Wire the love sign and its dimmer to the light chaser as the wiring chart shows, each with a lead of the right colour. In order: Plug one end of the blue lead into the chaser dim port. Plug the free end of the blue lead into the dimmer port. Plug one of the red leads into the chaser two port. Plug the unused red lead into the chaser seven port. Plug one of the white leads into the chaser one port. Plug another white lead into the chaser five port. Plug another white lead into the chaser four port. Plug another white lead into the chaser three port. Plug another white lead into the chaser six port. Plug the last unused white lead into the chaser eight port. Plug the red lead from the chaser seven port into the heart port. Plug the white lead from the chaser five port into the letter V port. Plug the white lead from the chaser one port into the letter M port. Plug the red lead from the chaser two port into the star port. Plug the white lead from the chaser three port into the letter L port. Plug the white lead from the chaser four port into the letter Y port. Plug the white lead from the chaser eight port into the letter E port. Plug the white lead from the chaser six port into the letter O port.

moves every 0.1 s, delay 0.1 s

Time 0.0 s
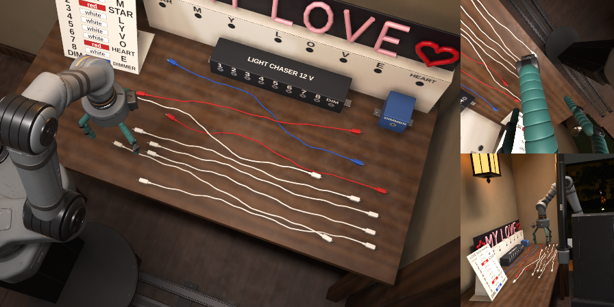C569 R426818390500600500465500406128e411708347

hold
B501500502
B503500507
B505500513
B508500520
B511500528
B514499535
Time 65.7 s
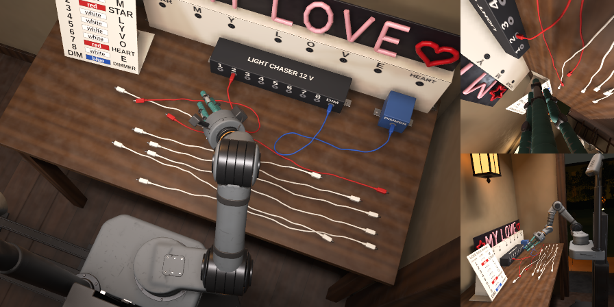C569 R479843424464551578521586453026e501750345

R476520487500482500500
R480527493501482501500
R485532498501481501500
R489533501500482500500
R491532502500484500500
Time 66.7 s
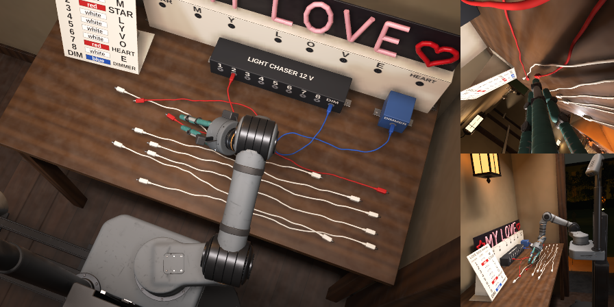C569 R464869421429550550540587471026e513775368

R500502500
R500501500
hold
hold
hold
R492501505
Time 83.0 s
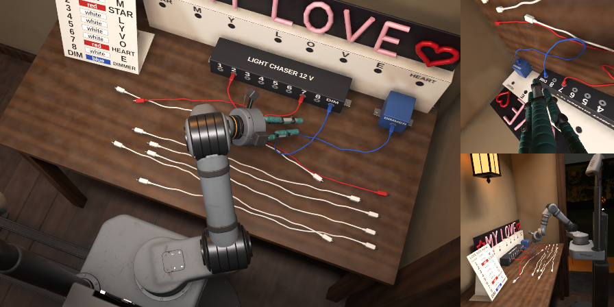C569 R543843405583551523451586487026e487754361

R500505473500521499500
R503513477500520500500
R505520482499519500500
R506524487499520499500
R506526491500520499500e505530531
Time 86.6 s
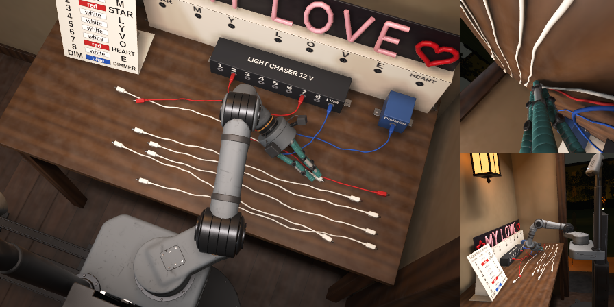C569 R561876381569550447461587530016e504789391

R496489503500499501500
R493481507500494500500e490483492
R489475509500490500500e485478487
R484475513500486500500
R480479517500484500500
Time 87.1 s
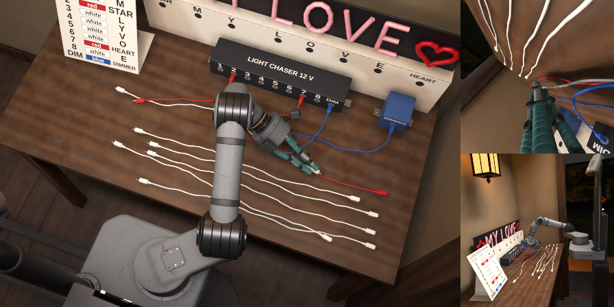C569 R557867384574551455457586526016e500782388

R477485520499483499500
R474490522499482500500
R473494523500482500500
R472497523500482500500
R472499523500482500500
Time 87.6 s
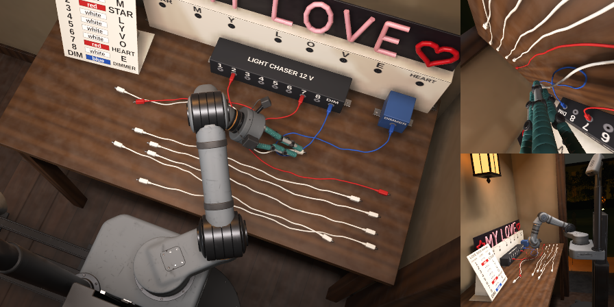C569 R544861396585550482451587511016e486772383

R472499523500482500500
R472499523500482500500
R472500523500482500500e482497489
R471500523500482501500e485497487
R472499522500482501500
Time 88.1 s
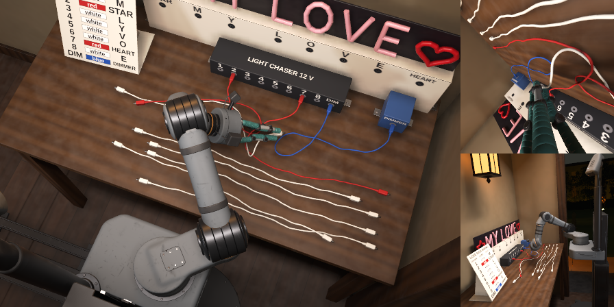C569 R529861409586550512451587493016e473770379

R472499523500482500500
R471499523500482500500
R471499523500482500500
R471499523500482500500
R471499523500482501500
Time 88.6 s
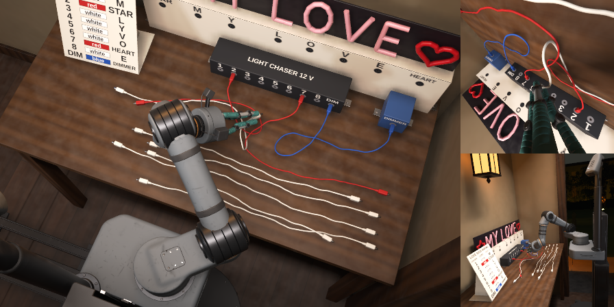C569 R513860422577550540456587477016e466768375

R471499523500481501500
R471499522500481500500
R471499522500482500500
R471499522500482500500
R472500523500481501500
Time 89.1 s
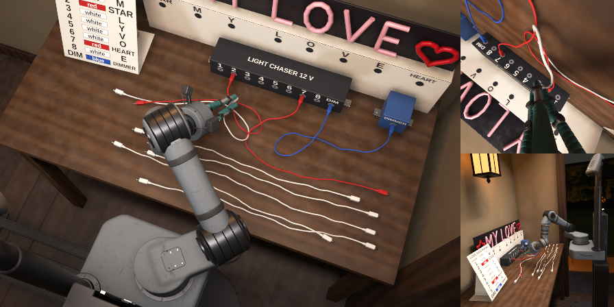C569 R498860435559550563466587463016e463767372

R473501524500481501500
R475504525500482500500
R480509527500484500500
R486514528500486501500
R496515523500492501500
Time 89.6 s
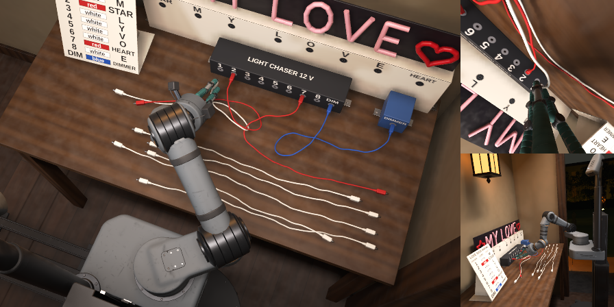C569 R484863449536551578480586454016e466769373

R502514516501497501500
R503509510
R503504505
hold
R501501500
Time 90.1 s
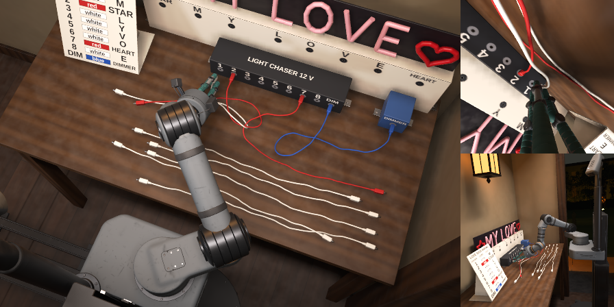C569 R485868455532550580481586453016e469776378

hold
R500500501
hold
hold
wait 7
R503500505499501500500
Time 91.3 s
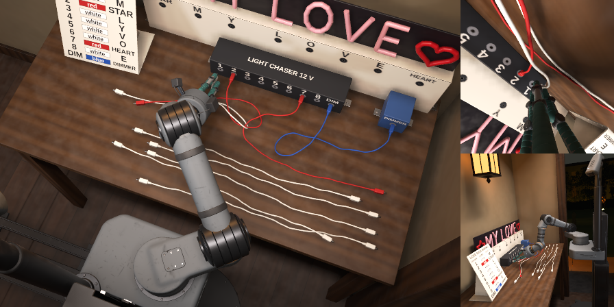C569 R485868456532550580481586453016e469776378

R506500509499502500500
R505501510
R503501507
R503499507
R503499508
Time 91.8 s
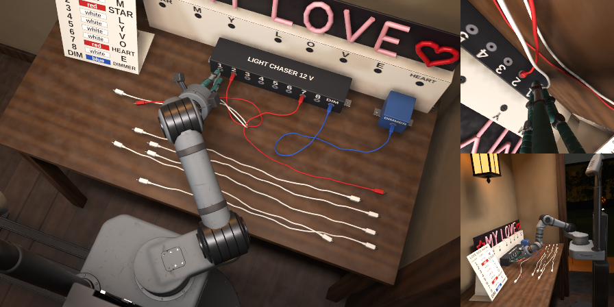C569 R487869459533551579480586453016e470776380

R504499510
R505499512
R505500512
R505500512
hold
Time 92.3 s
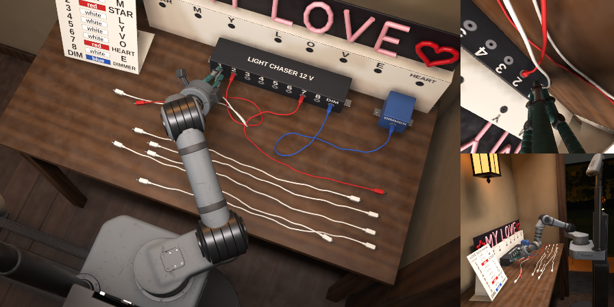C569 R488869462533553579480585451016e471776382

R503499508
R501499503
R500499499
R499499498
hold
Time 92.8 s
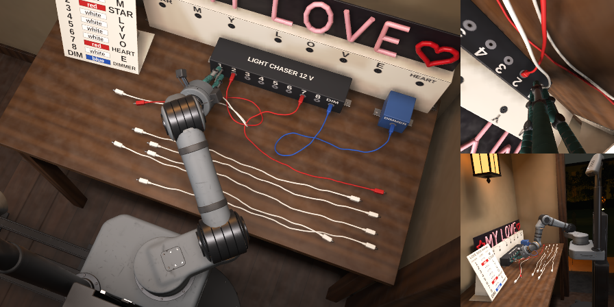C569 R488869462533552579480586452016e471776381

hold
hold
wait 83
R500499498500500500510
R500499499
hold
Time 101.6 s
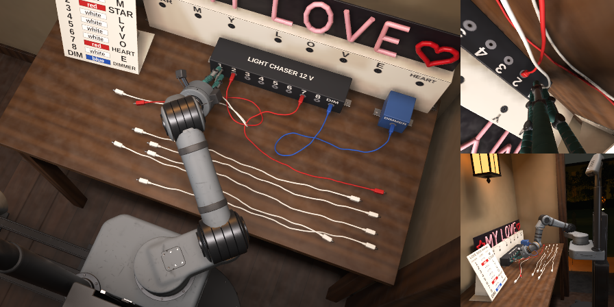C569 R488868462533551579480586453018e471777381

hold
hold
hold
R499495497
R498490494500499500500
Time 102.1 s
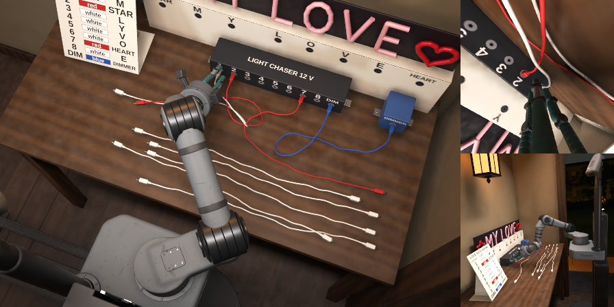C569 R488868462533551579480586453026e471777381

R495486489500494500500
R494485484500489500500
R492485480500485500500
R491486478500483500500
R489488477500482500500
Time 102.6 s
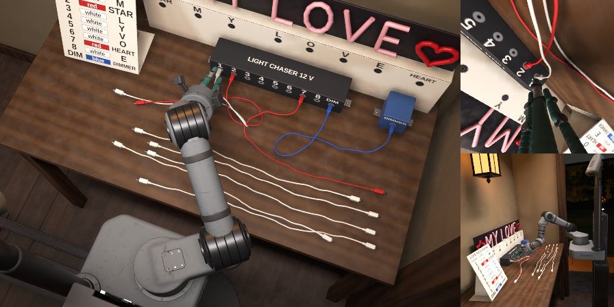C569 R485861455521551583487586451026e476769373

R489490477500481500500
R489491476500481500500
R488492475500481500500
R486493476500481500500
R484494476500481501500
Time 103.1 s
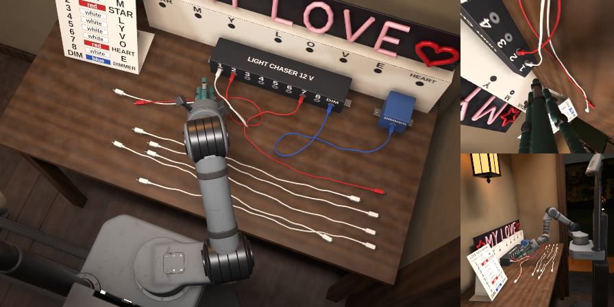C569 R478855442493550586505586450026e486762362

R483495477499481501500
R482496477499481500500
R481497477500481500500
R480498478500481501500
R478499479500481500500
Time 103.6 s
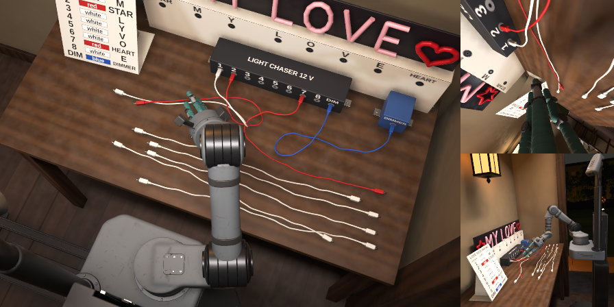C569 R468853429464550578521586454026e495758357

R477500480500481500500
R476502481500480500500
R477505481500480500500
R478508483499481500500
R478512485499482501500
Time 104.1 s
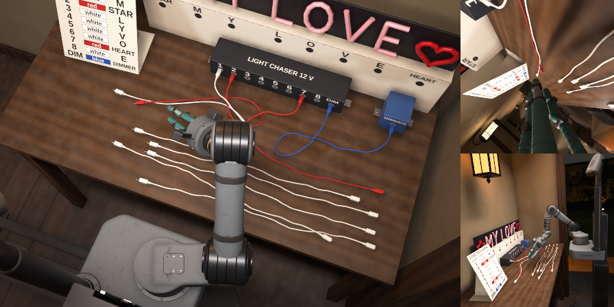C569 R456853419439550561536586465026e500759359

R479516489500482501500
R481520492500482500500
R484521496500483500500
R488521499500485500500
R491520500500489500500e500522517
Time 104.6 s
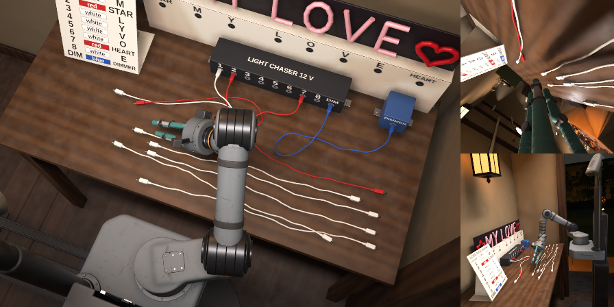C569 R445862413422550537545587478026e501768372

R493518501500494499500
R495511500
R497506501
R499503501500500500500
hold
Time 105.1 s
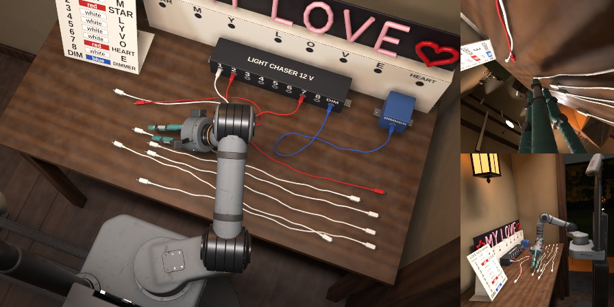C569 R441870414418550528548586483026e500776378

hold
hold
R491501502
R482503505
R476506507500501500500
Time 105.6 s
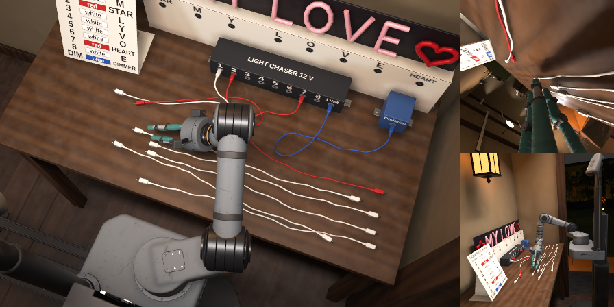C569 R440870414418550528547587484026e499776379

R476507508
R481509506
R489511504
R495510502
R498506501
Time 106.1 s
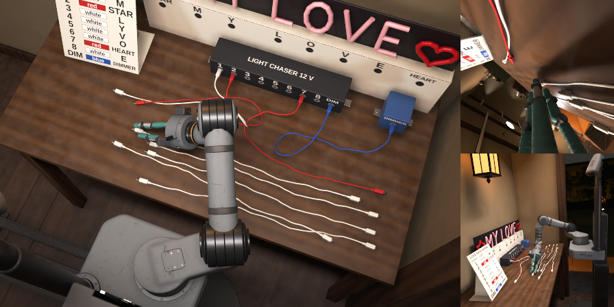C569 R430875418418550529547586483026e491780383

R499503500
hold
hold
R500502499500500500483
hold
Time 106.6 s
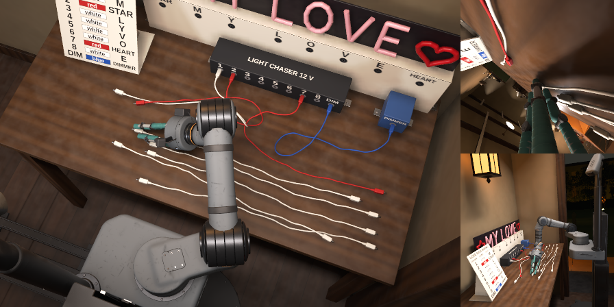C569 R429876418418550529547587483026e490782384

hold
hold
hold
hold
R502495501
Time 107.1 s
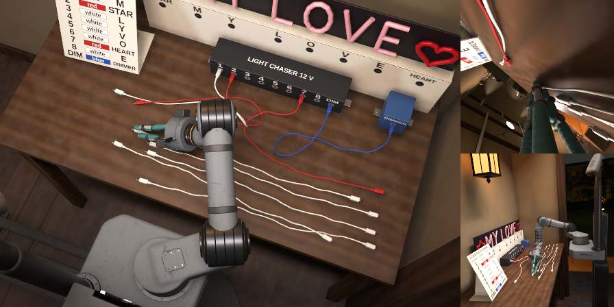C569 R429877418418550529547587483016e490782384

R505489501500501500500
R510480502500505500500
R515474502500510500500
R522474504500514500500e509475472
R529478506500517500500e510478471
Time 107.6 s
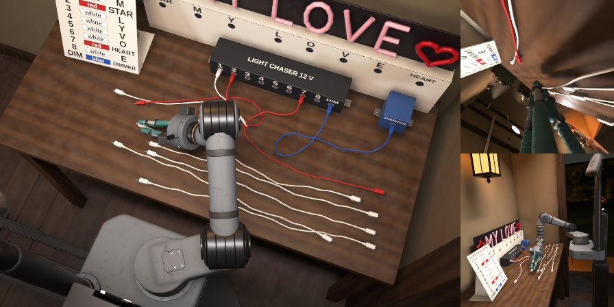C569 R434867419422550538546586478016e492774379

R535484506500518501500
R538491507500518501500
R539496508501518500500
R539498507500519500500
R540499507500519500500
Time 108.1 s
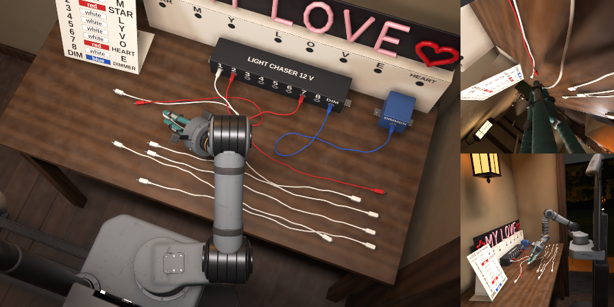C569 R454861422439550562535587465016e498767366

R540499507500519500500
R540499507500518500500
R540499507500519500500
R541499507500519500500
R540499507500519500500
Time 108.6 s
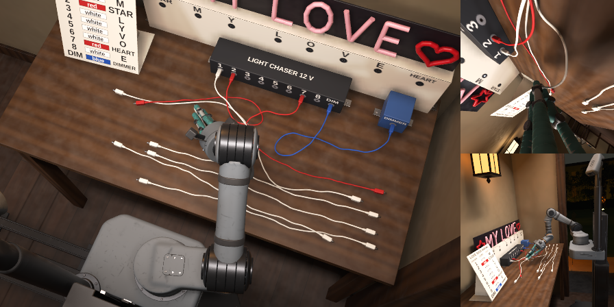C569 R476861425464550579520587454016e502765360

R540499506500519500500
R541499506500519500500
R540499506500519500500
R540499506500519499500
R540499506500519499500
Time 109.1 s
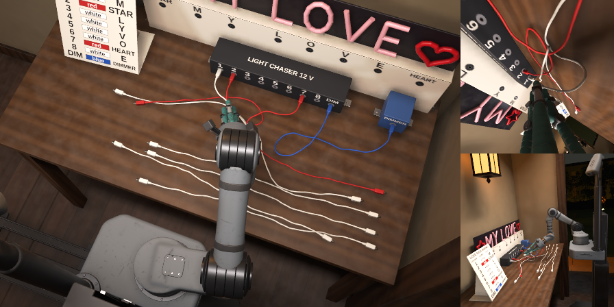C569 R499860428494550586503587450016e502765357

R540499506500519500500e497502497
R540501508501519500500
R538503510500518500500
R534509514500517499500
R528515517500514499500
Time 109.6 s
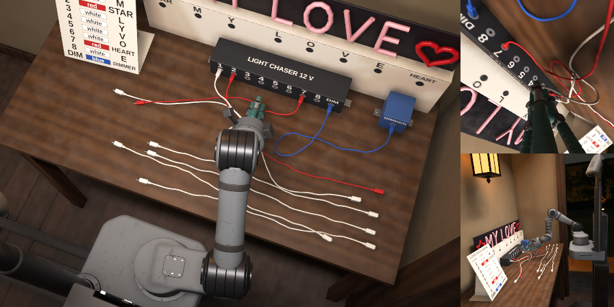C569 R521861432523550583486587452016e502766357

R518515517500508500500
R509513514500503500500
R504509509
R501505505
R500502503
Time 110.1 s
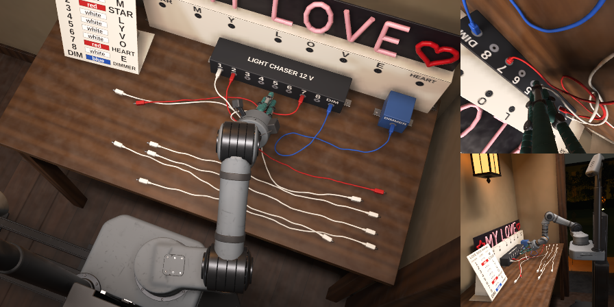C569 R528868439532550581482587454016e502774365

hold
hold
hold
hold
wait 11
R502501505499501500500
